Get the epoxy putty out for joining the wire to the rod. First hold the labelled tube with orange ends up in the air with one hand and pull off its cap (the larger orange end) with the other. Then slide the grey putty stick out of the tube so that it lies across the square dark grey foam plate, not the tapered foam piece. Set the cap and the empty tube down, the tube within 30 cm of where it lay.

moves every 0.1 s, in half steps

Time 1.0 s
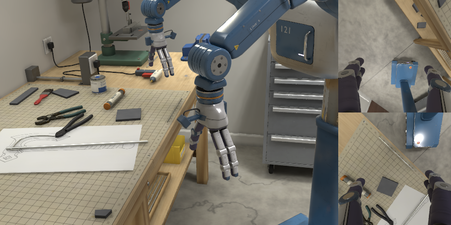C525 R485625623502600503549502413126t500425646i512574647m488574647e545546679 L518625449500600500452500587126t500575645i512426647m488426647e586530487

R516498516499500498500t500501500i500499500m500499500 L505498503
R511492528500502494500t500512500i500488500m500488500 L503496501
R494490533
R492492532t500511499i500489499m500489499
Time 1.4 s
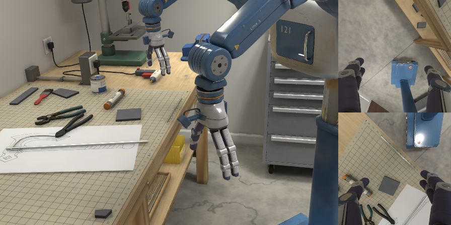C525 R483624626504600504549501413109t500436646i512562647m488562647e545544678 L517625449500600500452500587126t500575645i512426647m488426647e586530487

Rt500507499i500490499m500490499
Rt500506500i500489500m500489500
Rt500506500i500488500m500488500
Rt500506500i500488500m500488500
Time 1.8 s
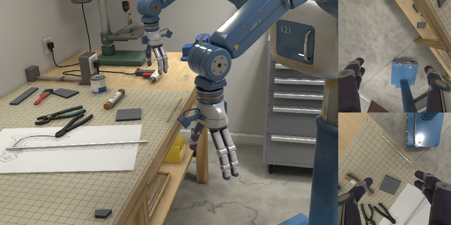C525 R482624626504600504549502413089t500444646i512550647m488550647e544543677 L517625449500600500452500587126t500575645i512426647m488426647e586530487

Rt500507500i500489500m500489500
Rt500508500i500495500m500495500
R518496517t500509500i500496500m500496500
R520496517t500509500
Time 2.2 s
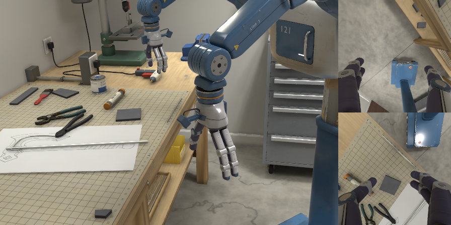C525 R482624626504600504549502413072t500453646i512542647m488542647e544544677 L517625449500600500452500587126t500575645i512426647m488426647e586530487

Rt500502500i500495500m500495500
Rt500517498i500483498m500483498
Rt500503500i500497500m500497500
Ri500504500m500504500
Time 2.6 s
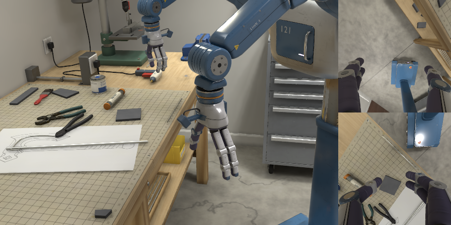C525 R483624626504600504549502413053t500463645i512533646m488533646e545544678 L517625449500600500452500587126t500575645i512426647m488426647e586530487

R510498518500500500500
R495502523500496506500
R473506528503492516500i500502500m500502500
R451508535506488523500
